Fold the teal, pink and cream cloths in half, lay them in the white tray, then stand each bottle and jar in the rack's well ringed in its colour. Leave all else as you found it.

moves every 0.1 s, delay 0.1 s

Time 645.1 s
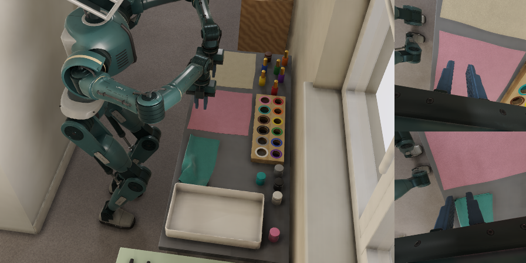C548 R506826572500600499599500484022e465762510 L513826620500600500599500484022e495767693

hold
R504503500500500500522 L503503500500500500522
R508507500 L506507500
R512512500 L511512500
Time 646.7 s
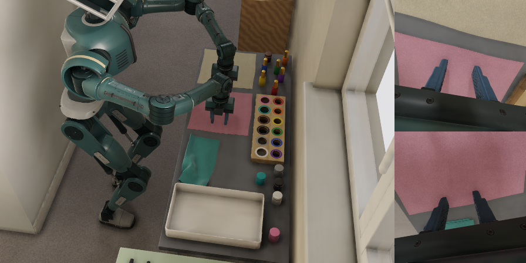C548 R524850572499600500599501484044e473775520 L529849619500600500599500484044e497780686

R500513500 L501512500e500504498
R500507500
R500502500 L499501500
hold
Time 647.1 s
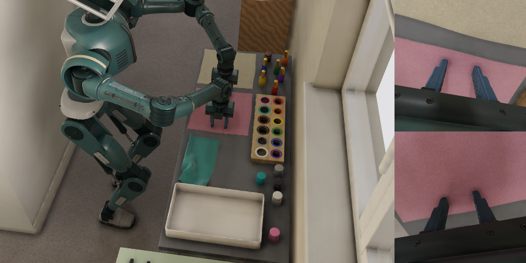C548 R524853572500600500599500484044e473777521 L529852619500600500599500485044e497781685

hold
R500500500
R500501500 L500502500
R500503500 L500503500
R500504500 L500504500
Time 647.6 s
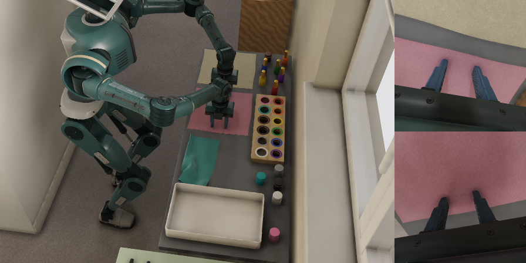C548 R524854572500600500599500484044e473778521 L529853619500600500599500485044e497781685

R500504500 L500504500
R500504500
hold
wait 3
R500504500500500500490 L500504500500500500490
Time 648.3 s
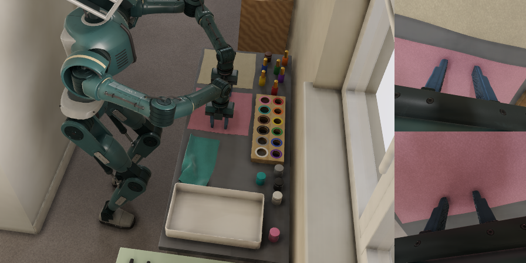C548 R524854572500600500599500484044e473778521 L529853619500600500599500485044e497781685

R500504500500500500490 L500504500500500500490
R500504500500500500490 L501504500500500500490
R501504500500500500490 L501503500500500500490
R501504500500500500490 L501504500500500500490
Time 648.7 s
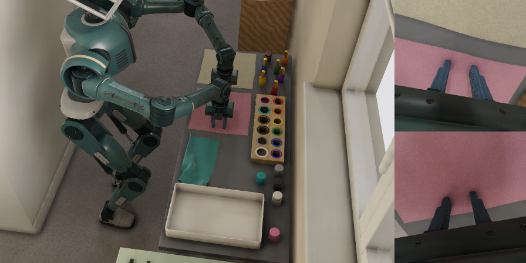C548 R524854572500600500599500484026e473778521 L529853619500600500599500485026e497781685

R500503499500500500490 L501504500500500500490
R500503499500500500490 L501503500500500500490
R501504499500500500492 L500503501500500500491
R501504500500500500492 L500504501500500500492
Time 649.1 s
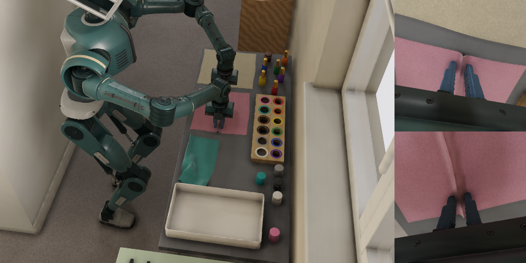C548 R524854572500600500599500484009e473778521 L529853619500600500599500485008e497781685

hold
R500503500 L501504500500500500495
R500504500500499500495
hold
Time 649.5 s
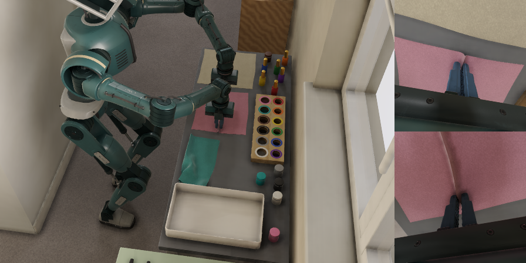C548 R524854572500600500599500484004e473778521 L529853619500600500599500485003e497781685

hold
hold
hold
L500503501
hold
hold
R500503500 L500504500
hold
hold
R500504500
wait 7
R501499499 L501499500
R502493499 L502494500
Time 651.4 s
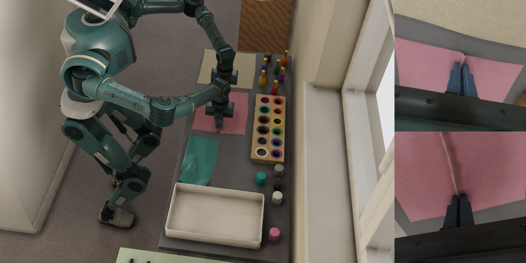C548 R524854572500600500599500485003e473778521 L529853619500600500599500485003e497781685

R503485499 L504485500500500501500
R504478499 L504479500
R504476499 L505477499
R505477499 L505477499
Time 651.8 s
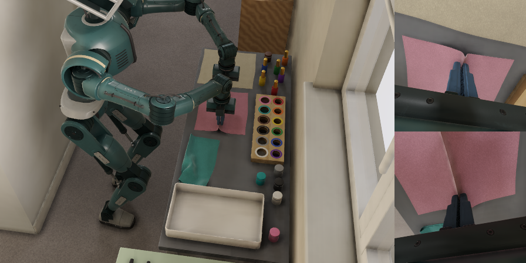C548 R525847571500600500599500485003e473775520 L531846619500600500599500485003e497779685

R504477499 L505477499
R505476499 L505477499
R504477499 L505477499
R504478499 L504478499
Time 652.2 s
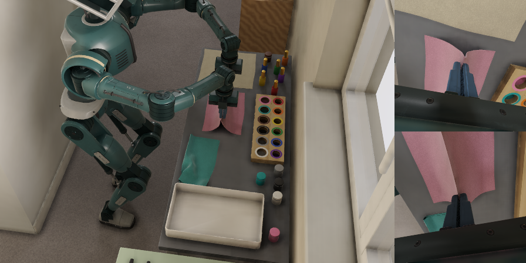C548 R528836571500600500599500485003e473769520 L533835618500600500599500485003e498774684

R505477499 L504477499e500487498
R505476499 L504477499e500486497
R505477499 L505477500
R504479499 L505479500
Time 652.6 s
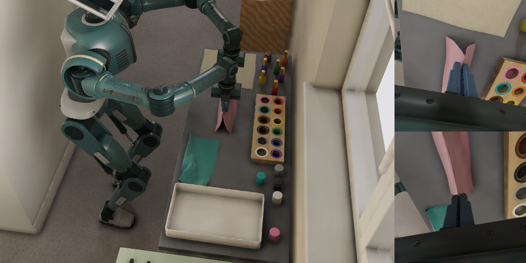C548 R530826571500600500599500485003e473765521 L535826618500600500599500484003e498769683

R504481500500501500500 L504482500
R502487500 L502488500
R501493500 L501493500
hold
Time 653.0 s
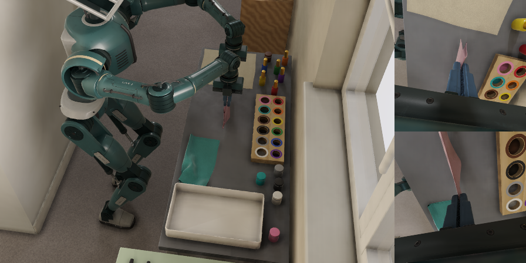C548 R531820571500600500599500484003e473762522 L536820618500600500599500484003e498766682

hold
hold
hold
hold
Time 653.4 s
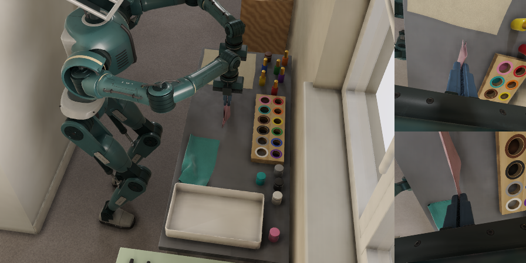C548 R531820571500600500599500484003e473762522 L536820618500600500599500484003e498766682

hold
hold
hold
hold
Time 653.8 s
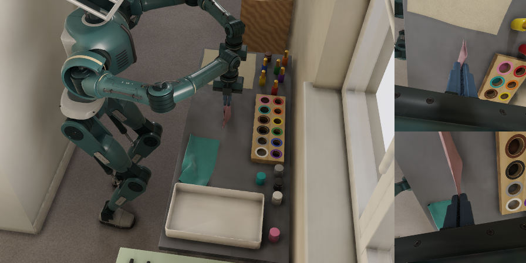C548 R531820571500600500599500484003e473762522 L536820618500600500599500484003e498766682

hold
hold
hold
hold
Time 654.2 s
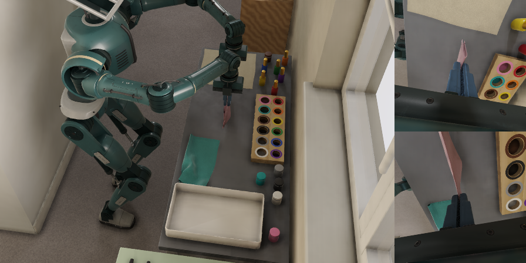C548 R531820571500600500599500484003e473762522 L536820618500600500599500484003e498766682

R499503500500500499500 L499503500500500499500
R497506500500499498500 L497506500500500498500
R495510500499499496500 L495510500499500496500
R493512501499500495500 L494512501499500495500
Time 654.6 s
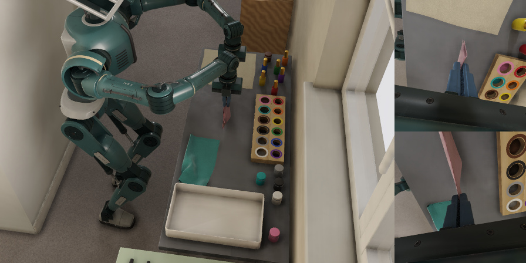C548 R530822571503600500599497485003e472763520 L535822618503600499599497485003e498767684

R492512501499500495500 L492513501499500494500
R492511501499500494500 L492512501499500494500
R492511501499500493500 L492512501499500494500
R491512501499500493500 L492511502499500494500
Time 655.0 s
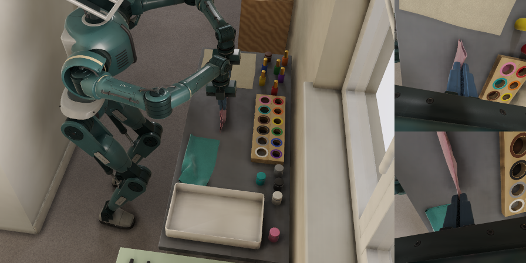C548 R527827571511599498598489485003e470764517 L532827618510599498598489485003e497769688

R491512501499500494500 L491511502499500493500
R491511502499500494500 L491511502499500493500e497500510
R490511501499500494500e496499494 L490511502500500494500
R490510501499500494500 L490510501500500494500
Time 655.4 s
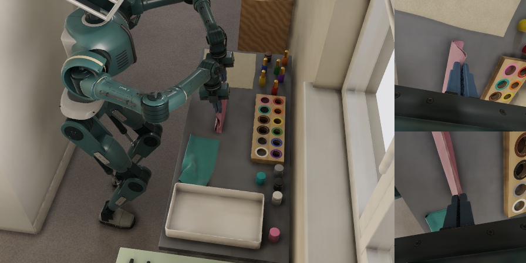C548 R523832572520598497597480485003e468765514 L528832619520598496597480485003e496770692

R490509501499500493500 L490510501499500494500
R490511502499500494500 L491511502499500493500
R490510501499500494500 L491510502499500493500
R490510501499500494500 L490510502499500493500
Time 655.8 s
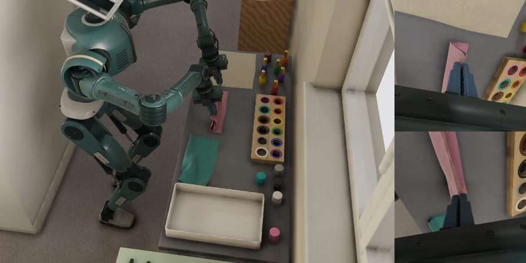C548 R518836572530595495594469485002e466766511 L524836620531595495594469485003e495771695

R490510502499500493500 L490510502499500494500
R490510502499500493500 L490510502500500494500
R490509501499500493500 L490509501500500493500
R489509501499500494500 L489509502499501493500
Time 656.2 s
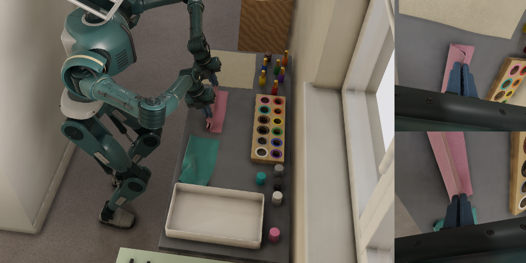C548 R514840573540591494590460486002e465768509 L519840620540592494591460486003e494773697

R488510501498500494500 L489509502499501494500
R489509502498500494500 L489509502499500494500
R489508502499500495500 L489509502500499494500
R489508502499500495500 L489509502500500495500
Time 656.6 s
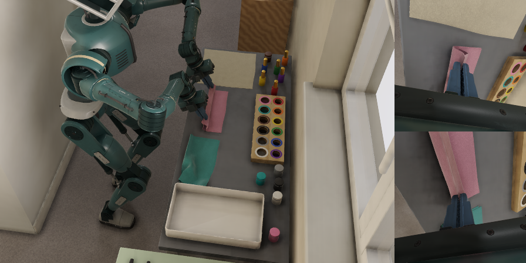C548 R509844574548588493587452487002e465771509 L514844621548588493586452486003e494777698

R489508501499500495500 L488509502499500495500
R488509502499500495500 L488508502499500495500
R488508501499500495500 L488508502499500495500
R488508501499500495500 L489508502500500495500
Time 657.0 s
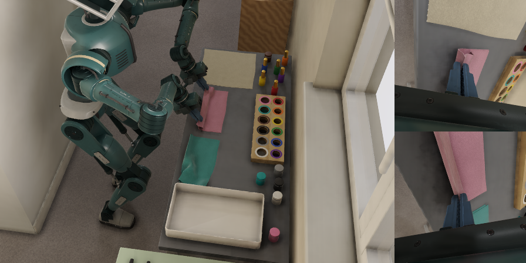C548 R504847575554584491583445488002e466775509 L509848622554584491583445487003e494780698

R491506501499500496500 L491506502500500496500
R493505501500500497500 L493505501500500497500
hold
hold
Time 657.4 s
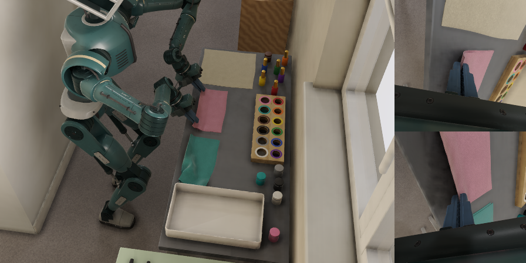C548 R501849575558581491580441488002e466777510 L506850622558581491580442487003e494783697

R500500500 L500500501
hold
R500500500500500500520 L500500500500500500519
L500500500
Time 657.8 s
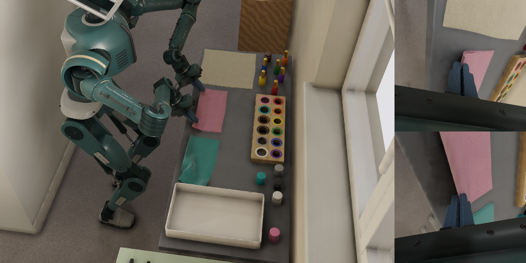C548 R501849575558581491580441488002e466777510 L506850622557581491580442487003e494783697

hold
hold
hold
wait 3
R496497501 L496498501
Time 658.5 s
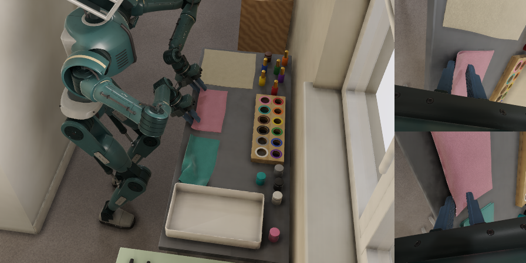C548 R501850575558581491580441488022e466777510 L506850622557581491580442487022e494783697

R492495501500501501500 L492495502
R488491502500501502500e502491502 L488490502500500501500
R486488502500500503500e501489501 L487487502500500503500
R489486502501500507500 L490486502501500507500
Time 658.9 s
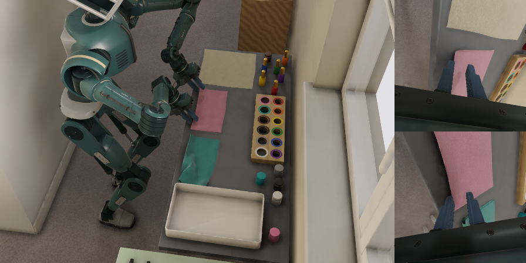C548 R497847576556582491581443487022e466774510 L502847623556582491581443487022e494781697

R494487501502500510500 L494487501502500511500
R500486500502500512500 L499486500502500513500
R502486500502500513500 L502486499502500513500
R505485500502500513500 L505485499501499513500
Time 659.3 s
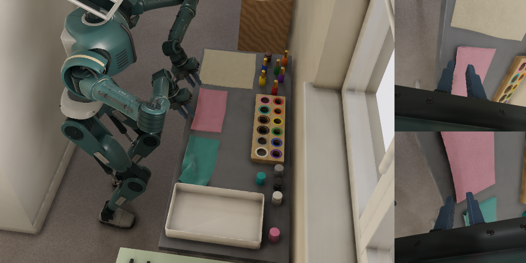C548 R495841576543590493589456486022e464769508 L501841624543590493589456485022e493776699

R507485499502500513500 L508485498501499513500
R509486499502500512500 L511486498502500512500
R511486499502500512500 L513486498502500512500
R511486498502500512500e501496502 L513486498502500512500e501489496
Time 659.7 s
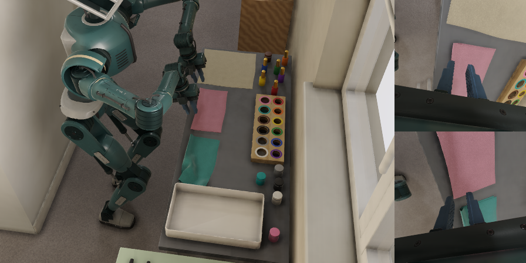C548 R498835576526596496595473485022e464765507 L504835623526596496595473485022e493772700

R511486498502500512500e502494504 L513486498501500512500
R511486498501500512500 L513486498502500512500
R511486499501500511500 L512486498502500511500
R509489499502500509500 L510489498501500509500
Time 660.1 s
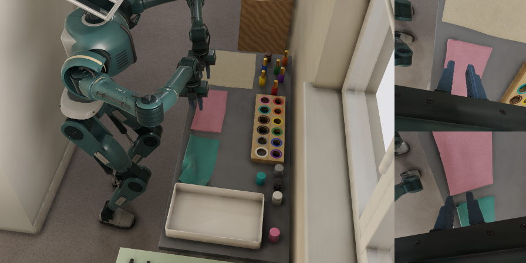C548 R503829575509600498598491484022e465763510 L510829622509600499598491484022e494769696

R506492499502500507500 L507492499501500507500
R503496499 L504496499
L502499500500500501500
hold
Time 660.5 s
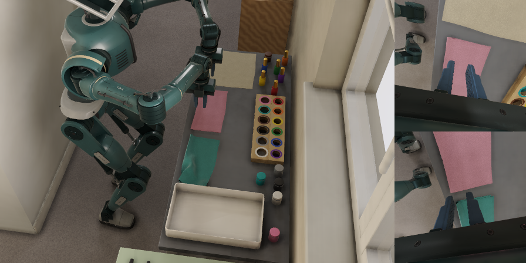C548 R505826575500600500599500484022e466763511 L513826621500600500599500484022e495768695

L500500500
hold
B500502500
B500506500
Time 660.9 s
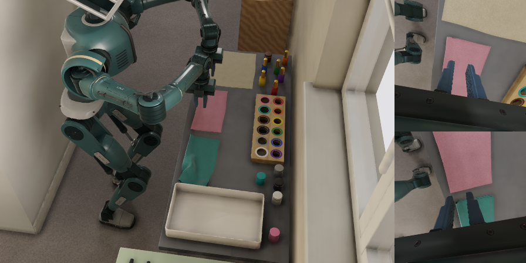C548 R505826575500600500599500484022e466763511 L513826622500600500599500484022e495768695

B500511500
B500515500
B500519500
B500523500
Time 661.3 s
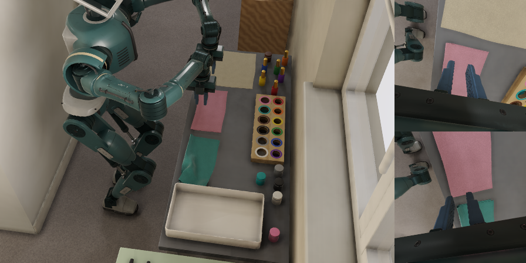C548 R506826579500600500599500484022e466763515 L513826626500600500599500484022e495768699

B500526500
B500530500
B500533500
B500535499
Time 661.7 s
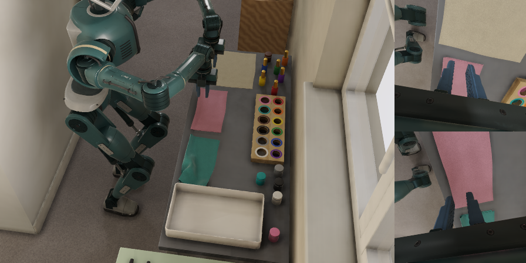C548 R508826593500600500599500484022e469763529 L516826640500600500599500484022e498768713

B500536499
B500537500
B500538500
B500539500
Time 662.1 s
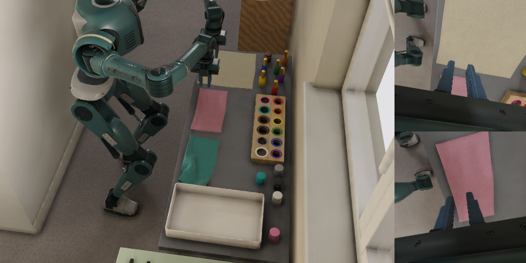C548 R510826608500600500599500484022e471763544 L518826655500600500599500484022e500768729

B500539500
B500538500
B500536500
B500535500
